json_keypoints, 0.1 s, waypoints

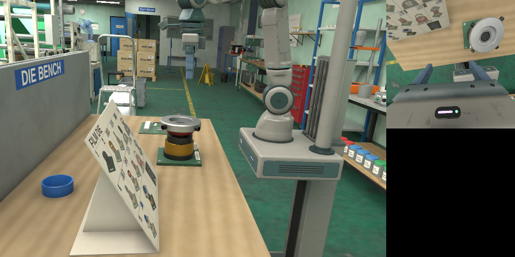R 420 196 357, -3 1 -100, -8 -100 0, 92. Base. Camera 475 1205 471, -7 -96 -28, -100 6 6
{"arm": {"points": [423.6, 194.9, 477.1, 424.6, 251.5, 357.4, 415.6, 140.1, 356.9]}, "base": [0.0, 0.0, 0.000]}

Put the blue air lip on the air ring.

{"arm": {"points": [459.3, 156.1, 461.2, 460.6, 222.2, 341.8, 440.7, 93.7, 341.3]}}
